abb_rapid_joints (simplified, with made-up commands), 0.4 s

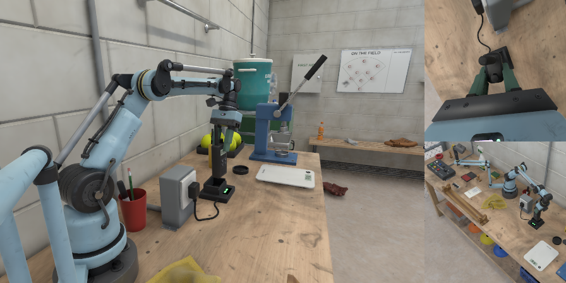R joints -31 44 93 -1 111 -3, 387 224 177, -29 -20 -93, -55 83 -1, 33. Camera 66 -458 412, 38 88 -28, 92 -39 0
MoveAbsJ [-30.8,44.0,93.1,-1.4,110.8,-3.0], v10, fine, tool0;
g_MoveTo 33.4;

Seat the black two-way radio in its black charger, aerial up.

MoveAbsJ [-33.9,44.3,96.5,-4.4,112.2,-12.0], v50, fine, tool0;
g_MoveTo 23.5;
